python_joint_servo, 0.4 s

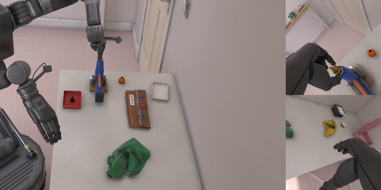R joints 97 28 -71 82 -119 89 -130, 603 -120 302, 0 0 -100, 100 0 0, 96, tips 15 -12 123, 21 106 124, 4 106 125, -13 107 122, -28 104 102. L joints 132 66 -132 114 92 -115 163, 340 432 195, 0 0 -100, 55 -84 0, 14, tips 16 -26 124, 15 -68 125, 7 -44 74, -10 -40 66, -21 -39 59. Torso joints 280. Base. Camera 1340 -702 1316, -40 63 -66, 77 63 13
right.servo_j([1.697, 0.480, -1.239, 1.438, -2.071, 1.547, -2.263])
right.gripper.move(0.096)
right.move_thumb(0.015, -0.012, 0.123)
right.move_index(0.021, 0.106, 0.124)
right.move_middle(0.004, 0.106, 0.125)
right.move_ring(-0.013, 0.107, 0.122)
right.move_little(-0.028, 0.104, 0.102)
left.servo_j([2.310, 1.150, -2.302, 1.988, 1.598, -2.014, 2.843])
left.gripper.move(0.014)
left.move_thumb(0.016, -0.026, 0.124)
left.move_index(0.015, -0.068, 0.125)
left.move_middle(0.007, -0.044, 0.074)
left.move_ring(-0.010, -0.040, 0.066)
left.move_little(-0.021, -0.039, 0.059)
torso.move(0.280)
base.move(0.000, 0.000, 0.000)

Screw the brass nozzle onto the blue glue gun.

left.servo_j([2.306, 1.148, -2.302, 1.987, 1.596, -2.009, 2.842])
left.move_thumb(0.016, -0.027, 0.124)
